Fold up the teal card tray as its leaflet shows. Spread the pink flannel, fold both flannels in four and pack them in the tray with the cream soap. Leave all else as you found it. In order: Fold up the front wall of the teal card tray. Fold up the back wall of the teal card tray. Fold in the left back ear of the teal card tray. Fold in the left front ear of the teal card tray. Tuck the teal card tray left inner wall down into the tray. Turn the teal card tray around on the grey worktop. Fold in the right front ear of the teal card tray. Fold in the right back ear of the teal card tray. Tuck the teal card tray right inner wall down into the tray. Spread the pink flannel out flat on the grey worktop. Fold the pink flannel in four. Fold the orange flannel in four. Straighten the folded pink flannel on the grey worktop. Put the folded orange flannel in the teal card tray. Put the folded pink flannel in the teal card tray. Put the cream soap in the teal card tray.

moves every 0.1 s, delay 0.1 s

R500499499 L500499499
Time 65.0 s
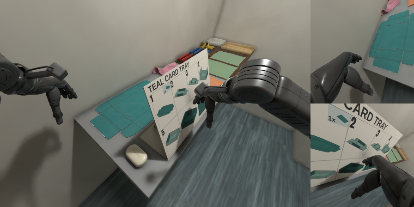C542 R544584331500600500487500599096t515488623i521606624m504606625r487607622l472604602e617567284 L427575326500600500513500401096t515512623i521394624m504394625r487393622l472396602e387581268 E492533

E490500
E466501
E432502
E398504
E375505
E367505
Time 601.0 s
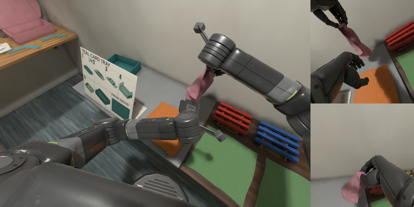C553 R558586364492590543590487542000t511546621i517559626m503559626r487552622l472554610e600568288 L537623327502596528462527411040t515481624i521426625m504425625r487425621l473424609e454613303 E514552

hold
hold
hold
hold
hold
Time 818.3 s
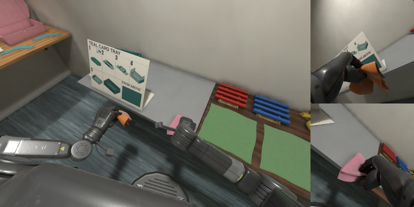C553 R532652322503600506540493591026t515526624i521567625m504567625r488568621l472569609e587621254 L454633333524571566476571434004t514465625i521446627m503446627r487452622l472451610e372573273 E514552

R500500498498500501500t500496500i500508500r500505500
R501501499498500501500m500508501r500505500
Rr500503500e501498503
Rt500503500i500503500m500504501r500499500l500499500
Rt501509499i500497500m500499500r500497500
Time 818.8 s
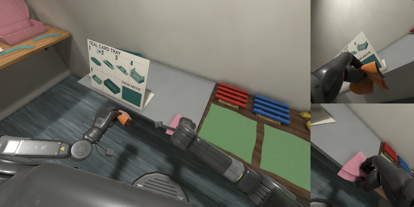C553 R532652321501600503540496592041t515521624i521577625m504577625r488575622l472575609e587621254 L454633333524571566476571434004t514465625i521446627m503446627r487452622l472451610e372573273 E514552

Rt501517497i500492500m500496500
Rt502522494i499487498m500494499
Rt501515495m500494499r500497500l500498500
Rt500504499i500494499m500496500r500495500l500496500
Rt499495503i500499501l500496500
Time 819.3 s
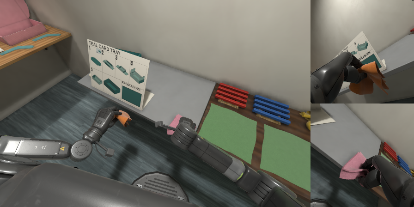C553 R532652321501600503540496591012t517542620i520568624m504572624r488572622l472573609e587620255 L454633333524571566476571434004t514465625i521446627m503446627r487452622l472451610e372573273 E514552

Rt499492503i500501501m500499501r500497500l500497500
Rr500497500l500497500
Rt500496501r500497500l500497500
Rt500497501i500502500r500497500
Rt500497501
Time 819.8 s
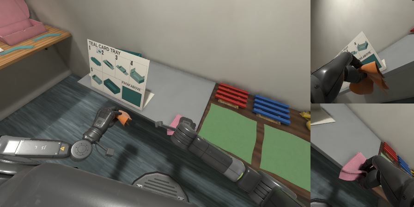C553 R532652321502600503540496591019t515535622i520567625m504570625r488567622l473568609e587620255 L454633333524571566476571434004t514465625i521446627m503446627r487452622l472451610e372573273 E514552

Rt500497501
hold
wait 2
R501500501i501502501
R501500501499500501500t500498501r500500499l500501500
R502500502498500501500t500492501i500505501m500503501r500505500l500506500
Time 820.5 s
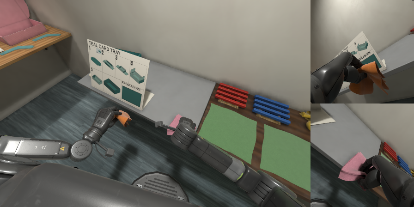C553 R532652321502600503540496592023t515531624i521568625m504570625r487566622l473567609e587620255 L454633333524571566476571434004t514465625i521446627m503446627r487452622l472451610e372573273 E514552

R502500502498500501500i500501500m500501500r500505500
R502500503498500501500t500488500i500507500m500507501r500510500l500510500
R502500503498500501500t500497500i500501500m500502501r500504500l500502500
R503500503498500501500t500494500i500507500m500508501r500509500l500506500
R503500503498500501500t500499500i500503501m500505501r500505500l500501500
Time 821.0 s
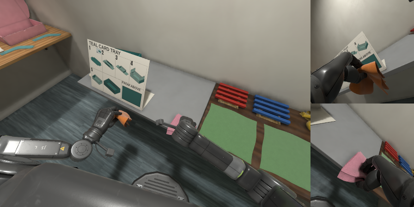C553 R532652322500600500540500592038t515520625i521573625m504573625r488574621l473576610e587620256 L454633333524571566476571434004t514465625i521446627m503446627r487452622l472451610e372573273 E514552

R503500503498500501500t500493499i500510500m501511500r500511500l500507500
R502500503t500498499i500504500m501506500r500504500l500501500
R502500503498500501500t500494500i500509499m501510500r500508500l500506500
R502500503t500497501m500506501r500504500l500503500
R503499503t500494501i500509500m500509501r500507500l500506500
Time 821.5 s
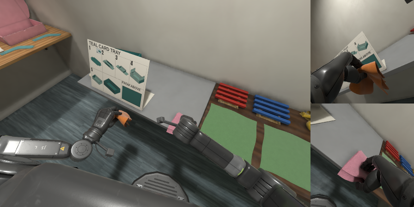C553 R532651322499600498540503592050t515516624i521581625m505581625r488583621l473581610e587619256 L454633333524571566476571434004t514465625i521446627m503446627r487452622l472451610e372573273 E514552

R503500502499501501500t500496500
Rm500506500
Ri500501500m500503500r500498500
Ri500499500m500501500r500496500
Ri500498500r500495500
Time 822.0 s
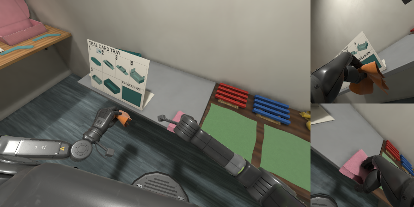C553 R533651323498600496541504591064t515510625i521589625m504588625r488589621l473587610e587619257 L454633333524571566476571434004t514465625i521446627m503446627r487452622l472451610e372573273 E514552

Ri500497500m499499500
Ri500497500r500497500
Ri500496500m499498501
R501498500501500500500
R500493498503500499500i500497500m500498501
R499490496506500497500r499500500
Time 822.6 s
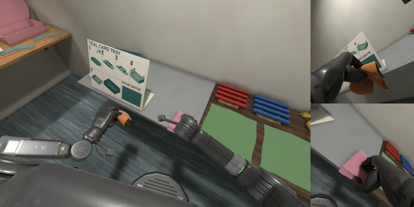C553 R533651323498600497541503591060t515510624i521585625m504586626r488584621l473587610e587619257 L454633333524571566476571434004t514465625i521446627m503446627r487452622l472451610e372573273 E514552

R498489494509500496500i500499500m500499500r500501500
R497491494511500495500t500499500i500501500m500500499r500502500l500501500
R497495493512500495500
R496498492513500494500t500498500i500502500m500502500r500502500l500501500
R496500491513500494500i500502500e501502493
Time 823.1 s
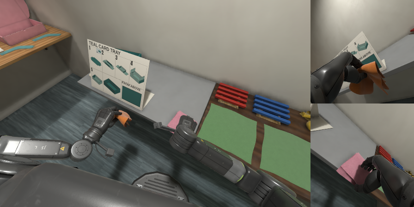C553 R532647321506599514540485590060t515509624i521584625m504585625r487585621l472588610e587620255 L454633333524571566476571434004t514465625i521446627m503446627r487452622l472451610e372573273 E514552

R496500491513500494500t500498500i500502500m500502500r500502500l500501499e500502494
R497500492512500495500i500502500e500503494
R497501492512500495500t500498500i500502500m500502500r500502500l500502499e498504493
R497501493512500495500e498504494
R497502494512500495500t500498500i500502500m500502500r500502500l499505498
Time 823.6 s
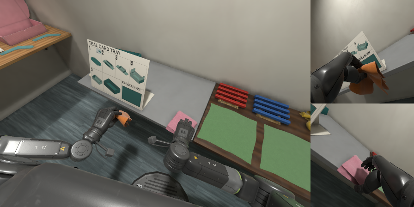C553 R530647318515593535538462584066t515507625i521587625m504588625r487588621l473586610e587622252 L454633333524571566476571434004t514465625i521446627m503446627r487452622l472451610e372573273 E514552

R498503494512500495500
R498505494512500494500t500498500i500502500m500502500r500502500l499505498
R498507495512500494500
R498509495512500495500t500498500i500502500r500502500l499505498
R499510496512500495500i500501500
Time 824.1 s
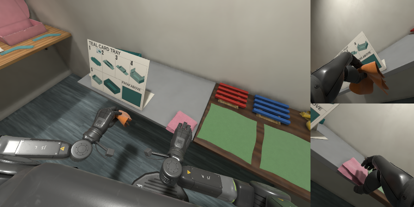C553 R529649315524582553533442575070t515505625i521590625m504590625r487590621l473588610e586624248 L454633333524571566476571434004t514465625i521446627m503446627r487452622l472451610e372573273 E514552

R499512496512500495500t500498500i500502500m500501500r500502500l499505498
R499514497512500494500i500501500
R500513497511499495500t500498500i500501500m500502500l499505498
R500510498509499496500
R501506499506500498500
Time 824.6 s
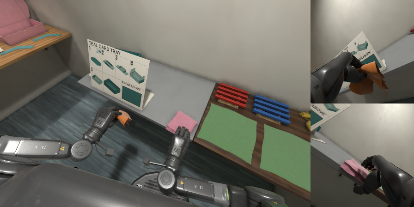C553 R528654314530567568527426561074t515502625i521591625m504591625r487592621l473590609e583626246 L454633333524571566476571434004t514465625i521446627m503446627r487452622l472451610e372573273 E514552

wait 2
R501500501
hold
Rt500502500i500498500m500497500r500498500l499502500
R503501501499500501500t500504500i500497500m500499500
R505502502497500501500t501512501i500493501m500497500r500496500l500499500
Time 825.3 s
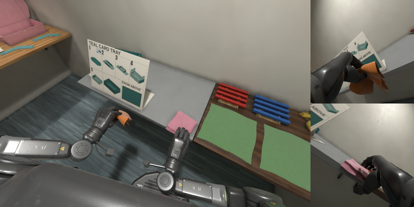C553 R528655314531564570526423559074t515502625i521591625m504592625r487592621l473590609e582626245 L454633333524571566476571434004t514465625i521446627m503446627r487452622l472451610e372573273 E514552

R507502502497500501500t500503500i500497500m500497500
R506502503497500501500t500505500i500496500r500495500l500496501
R505502503497500502500t501514498i500491499m500494499
R505501504497500502500t500501500i500498500m500496500r500497500l500497500
R505500505498500501500t500504500i500496500m500496500r500493500l500494500
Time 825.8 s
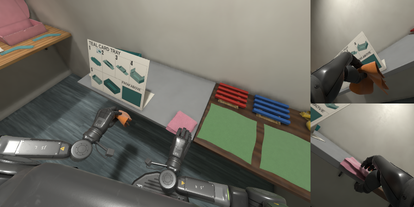C553 R530656315530568567527426562058t515512625i521583625m504587625r487586621l473588609e584625245 L454633333524571566476571434004t514465625i521446627m503446627r487452622l472451610e372573273 E514552

R505500506t499493500i500503500r500499500l500499500
R504500507
R504500507t500497500i500502500r500502500l500502500
R505500508
R505500507t500501500i500499500r500498500l500498500
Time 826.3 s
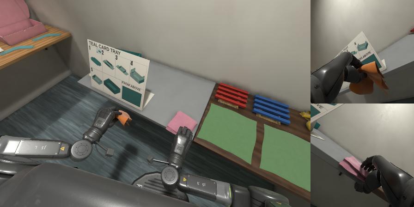C553 R532657317529569566528428563057t515511624i521583625m504583625r487584621l473586609e585625246 L454633333524571566476571434004t514465625i521446627m503446627r487452622l472451610e372573273 E514552

R505500507m500499500r500499500l500499500
R504500506m501500500r500498500l500498500
R504500505t500505500i500498500m500499500r500495500l500495500
R503500503t500501500i500499500m500499500r500499500l499500500
R502501502r500501500l500501500
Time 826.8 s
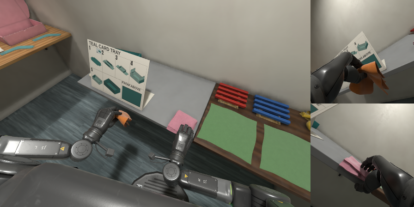C553 R534657320529569566528428563054t515512624i521582625m504582625r487581622l473582609e586624247 L454633333524571566476571434004t514465625i521446627m503446627r487452622l472451610e372573273 E514552

R501502501l500503500
R501503500
R501503500499500500500t500501500i500498500m500498500r500498500l500498500
R501501501496500502500t500505500i500497500m500499500r500494500l500494500
R501498502493500503500t500502500i500498500m500498500r500498500l500499500
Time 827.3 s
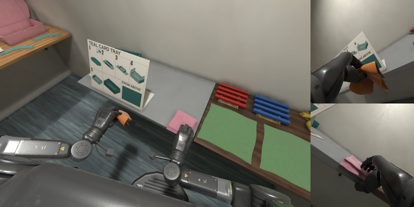C553 R534658321529569566528428563053t515513624i521581625m504581625r487582622l473584609e586624246 L454633333524571566476571434004t514465625i521446627m503446627r487452622l472451610e372573273 E514552

R502495502491500504500t500505500i500497500r500495500l500496500
R502495502491500504500t501513498i500492499m500495499r500496500l500496500
R502495502490500505500t500502500i500496500m500495500r500498500l500497500
R501495502489500505500t500507499i500496500m500497500r500496500l500496500
R501494502488500506500t501512497i500492499m500495499r500495500l500496500
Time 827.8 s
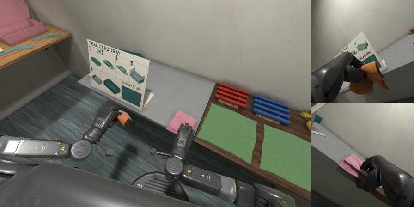C553 R534656321525579556532439572037t516523624i521575625m504577625r487576622l473577609e588623247 L454633333524571566476571434004t514465625i521446627m503446627r487452622l472451610e372573273 E514552

R502494502487500506500t501518496i500490499m500495499e505495507
R502495502486500506500t501513497m500495499r500496500l500496500
R503495503487500506500t500504500r500496500l500496500
R502497503491500504500t499497501i499500500m500498501r500496500l500496500
Rt499496502i500499500m500498501r500496500l500496500
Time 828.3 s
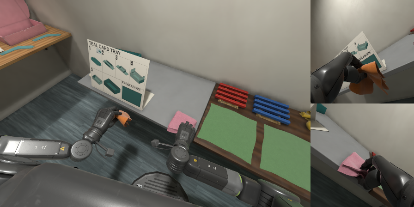C553 R534654321516591537537459584018t516536621i521567624m504571624r487570622l473571609e590621249 L454633333524571566476571434004t514465625i521446627m503446627r487452622l472451610e372573273 E514552

R501500500t499496502i500500501r500497500
Rt500497501r500497500l500498500
Rm500499500r500497500l500498500
Rt500499500m500498500r500497500l500497500
Rt500499500m500499500
R501500501498500501500r500499500l499500500
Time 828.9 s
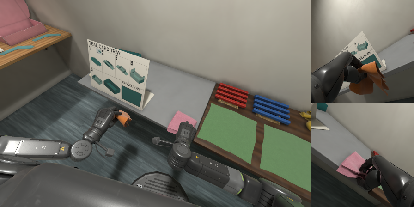C553 R534654321515593534537463585023t516530624i521567625m504569625r487564622l473565609e590621250 L454633333524571566476571434004t514465625i521446627m503446627r487452622l472451610e372573273 E514552

R502498502493500503500t500496500i500502500m500501500r500503500l499504500
R502496503490500505500t500494501i500504500m500502500r500506499l500507500
R502496503488500506500r500507499l500507500
R502496504487500506500r500504500l500504500
R503496504486500506500t500499500m500500501
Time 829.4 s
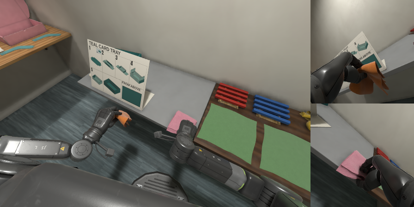C553 R534653321509597521539477589031t515524624i521569625m504570625r487570621l472572610e590620251 L454633333524571566476571434004t514465625i521446627m503446627r487452622l472451610e372573273 E514552

R503496504486500506500t500501500i500499501m500498501r500499500l500499500e500494512
R503496504486500506500t500503499i500500501m500500501r500498500l500498500e500494512
R503497504487500506500t500509498i500497499m500499499r500495500l500495500e499495512
R502497504488500506500t501516496i500493498m500497498r500494500l500495500
R502498503491500504500t501515497i500493498m500496499
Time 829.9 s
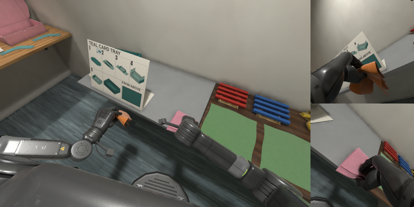C553 R535652322500600501540499592027t515527624i521568626m504570626r487569622l472570610e590618256 L454633333524571566476571434004t514465625i521446627m503446627r487452622l472451610e372573273 E514552

Rt501509498
Rt500502500r500498500l500498500
Rt499498501i500499500r500498500l500497500
Rt499497501i500500501
Rt499496502i500501501r500498500
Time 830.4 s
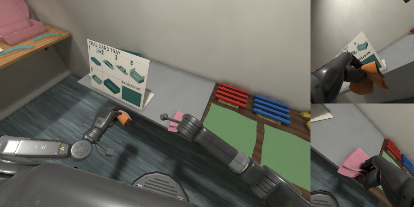C553 R535651322497600493540508591012t516538622i521563624m504566624r487563622l472565610e589617258 L454633333524571566476571434004t514465625i521446627m503446627r487452622l472451610e372573273 E514552

Rt500496501l500499500
Rt500497501l500498500
R501501499r500499500
hold
Rt500499500
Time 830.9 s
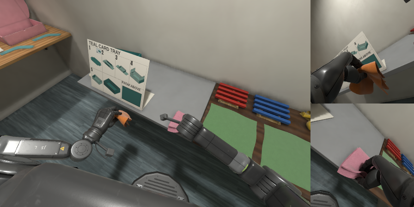C553 R535651322497600493540508591017t515533624i521564625m504566624r487561622l472562610e590617258 L454633333524571566476571434004t514465625i521446627m503446627r487452622l472451610e372573273 E514552

hold
Ri500501500
hold
R502499501498500501500t500499501m500500501r500501500l500501500
R502499502496500502500i500499501m500499501r500502500l500503500
R502498504495500503500t500503499i500499500m500500501r501500500l500501500
R502499504495500503500t501516495i500492498m500496499r500498500l500498500
R502499504496500502500t503528489i499486495m500492497r500497500
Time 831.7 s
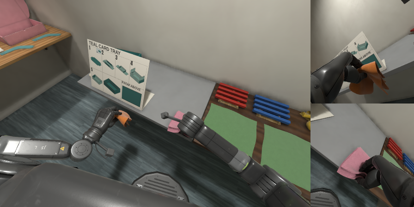C553 R535651323496599489540511591018t515531624i521563625m504565625r487562622l473564610e589617258 L454633333524571566476571434004t514465625i521446627m503446627r487452622l472451610e372573273 E514552

R502500503497500501500t504530486i499484494m500491496
R502499503i499485494l500499500
R502499503i499484494r500499500l500498500
R502498502t503524488m501494498r500499500
hold
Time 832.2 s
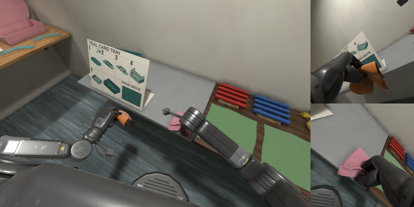C553 R536651324493599484540517590003t516542621i520560624m504560623r488559621l473561610e589616260 L454633333524571566476571434004t514465625i521446627m503446627r487452622l472451610e372573273 E514552

Rt504525488i500483494m501493498r500498500l500499500
Rt504525487
Ri500482493l500499500
Ri500481493m500492497r500499500l500498500
hold
hold
Rt504526486r500499500
hold
Ri500481493
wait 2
R501498500502500499500t504527486m500492497
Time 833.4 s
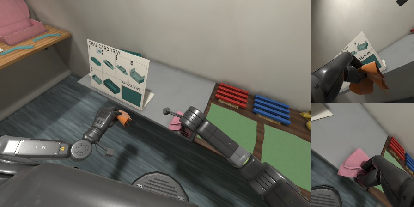C553 R536650324493599485540517590002t515542622i519560625m504559624r488555622l473557610e589616260 L454633333524571566476571434004t514465625i521446627m503446627r487452622l472451610e372573273 E514552

R501497499504500498500
R501495499508500497500i501480492r500499500l500499500
R501494499510500496500
R501493499512500495500
R501493498512500495500t503527486m501491497
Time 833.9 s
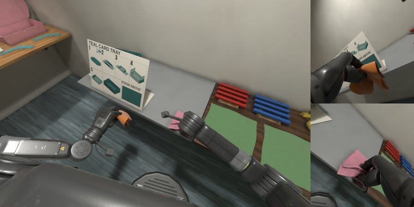C553 R536648325498600495540505592002t517543622i522560625m504560625r488555622l473556610e590617259 L454633333524571566476571434004t514465625i521446627m503446627r487452622l472451610e372573273 E514552

R501493499512501495500
R501493500511501495500
R501493501511500495500e503498499
R502492501512500495500r500499500l500499500
R503491502512500495500i497479492
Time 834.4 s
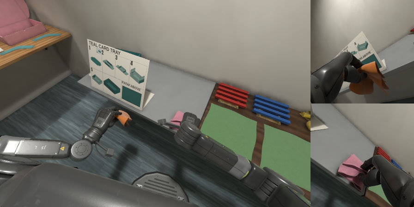C553 R536645325507599515540483590002t517544622i523561626m505560625r488554622l473556610e591617257 L454633333524571566476571434004t514465625i521446627m503446627r487452622l472451610e372573273 E514552

R503492502511500495500
R503493502510500495500
R503495501507500497500t503527486i499478491m500490496
R502497501504500498500
hold
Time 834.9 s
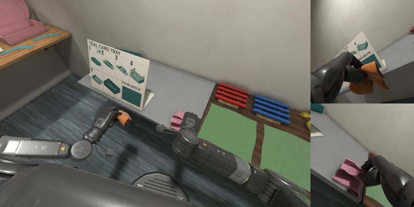C553 R538642326514594531538466586001t516544622i520561626m504560625r488554622l473555609e592617256 L454633333524571566476571434004t514465625i521446627m503446627r487452622l472451610e372573273 E514552

hold
Ri500477491r500499500
hold
R501498501l500499500
R503496503m500489495
R505492506499500501500t501528485
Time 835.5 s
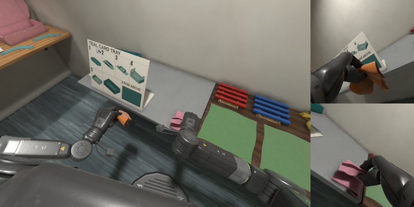C553 R538642327514594531538466586001t519544622i525561626m504560626r488553622l473555610e592617256 L454633333524571566476571434004t514465625i521446627m503446627r487452622l472451610e372573273 E514552

R507489509
R507488510499500501500
R507488511499500501500
R507490511498499501500
R508492511497499501500
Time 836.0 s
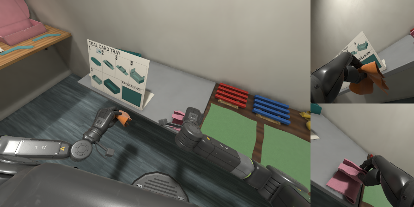C553 R540637331513595530539467586001t519544622i525561626m503559626r488553622l473554609e593615258 L454633333524571566476571434004t514465625i521446627m503446627r487452622l472451610e372573273 E514552

R508494511496499501500e505492509
R509495512496500502500
R509496513495499502500
R509496512494499503500
R508496512494499503500
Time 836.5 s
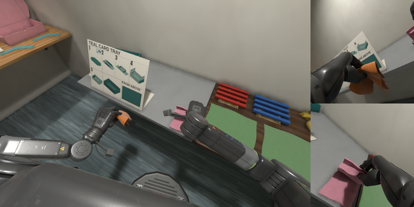C553 R543634336511597524538474589001t519544622i525561626m503559626r488553622l473554609e595612262 L454633333524571566476571434004t514465625i521446627m503446627r487452622l472451610e372573273 E514552

R508497511495499503500r500499500
R508497512495498502500
R508498512495499502500
R507499511494499502500
R507500510494499503500
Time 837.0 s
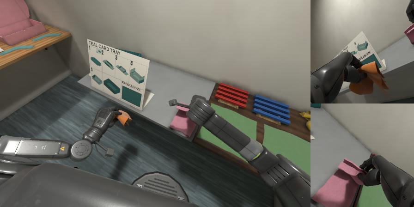C553 R547633342506599515537484592001t519543623i525560626m503559626r488552622l473554609e596609265 L454633333524571566476571434004t514465625i521446627m503446627r487452622l472451610e372573273 E514552

R507501510495499503500
R507502509495499503500
R507503509495499502500
R507503509495498502500
R507504510494499502500l500499500
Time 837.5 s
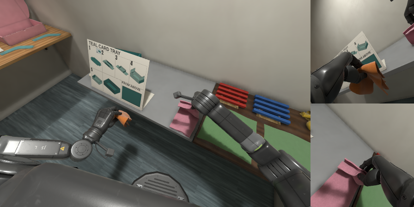C553 R550634346502600505536495593001t519543623i525560626m503558625r488552622l473554609e596607267 L454633333524571566476571434004t514465625i521446627m503446627r487452622l472451610e372573273 E514552

R507505509494499502500e500493508
R506505509494499503500
R507505509495499503500
R507506510495499502500
R507507510495498502500t501530484
